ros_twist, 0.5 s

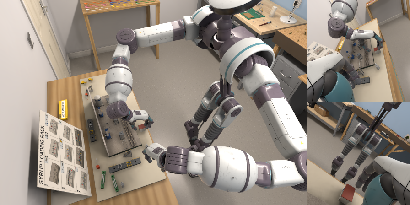R 539 90 958, -1 1 -100, -100 -6 1, 44, tips 21 26 153, 30 90 154, 6 90 154. L 541 400 1081, 0 0 -100, -42 91 0, 51, tips 22 -22 153, 30 -93 155, 6 -94 155. Base. Camera 686 809 1958, -21 -64 -74, -95 31 -1

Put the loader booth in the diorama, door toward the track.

right_twist: {linear: {x: -0.001, y: 0.003, z: -0.002}, angular: {x: 0.00, y: 0.00, z: 0.03}}
right_gripper: {position: 0.044}
right_thumb: {thumb_x: 0.000, thumb_y: 0.000, thumb_z: 0.000}
right_index: {index_x: 0.000, index_y: 0.000, index_z: 0.000}
right_middle: {middle_x: 0.000, middle_y: 0.000, middle_z: 0.000}
left_twist: {linear: {x: 0.000, y: 0.000, z: 0.000}, angular: {x: 0.00, y: 0.00, z: 0.00}}
left_gripper: {position: 0.051}
left_thumb: {thumb_x: 0.000, thumb_y: 0.000, thumb_z: 0.000}
left_index: {index_x: 0.000, index_y: 0.000, index_z: 0.000}
left_middle: {middle_x: 0.000, middle_y: 0.000, middle_z: 0.000}
cmd_vel: {linear: {x: 0.000, y: 0.000}, angular: {z: 0.000}}
